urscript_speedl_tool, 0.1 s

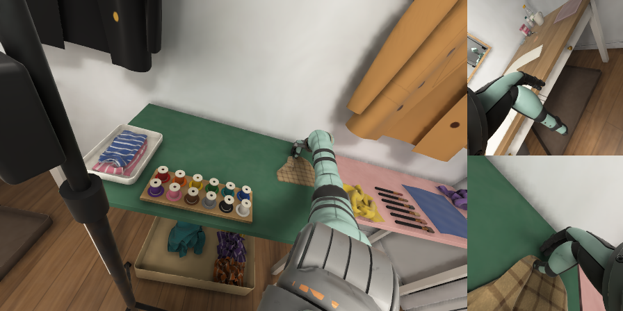R 431 485 675, 1 100 6, 13 -6 99, 22, tips 13 23 103, 18 58 105, 3 58 105. L -541 329 32, 0 100 0, 89 0 -46, 81, tips 13 10 103, 18 -89 104, 3 -89 105. Base. Head -55 30. Camera 497, 17 63 76, 97 -26 0

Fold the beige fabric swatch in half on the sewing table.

speedl(in_tool([0.003, 0.006, 0.003, 0.00, 0.00, 0.00]), a=5) # right
rq_move(143) # right
set_thumb([-0.002, -0.009, -0.001]) # right
set_index([0.000, 0.000, 0.000]) # right
set_middle([0.000, 0.000, 0.000]) # right
speedl(in_tool([0.000, 0.000, 0.000, 0.00, 0.00, 0.00]), a=5) # left
rq_move(0) # left
set_thumb([0.000, 0.000, 0.000]) # left
set_index([0.000, 0.000, 0.000]) # left
set_middle([0.000, 0.000, 0.000]) # left
set_base([0.000, 0.000, 0.00])
set_head([0.00, 0.00])
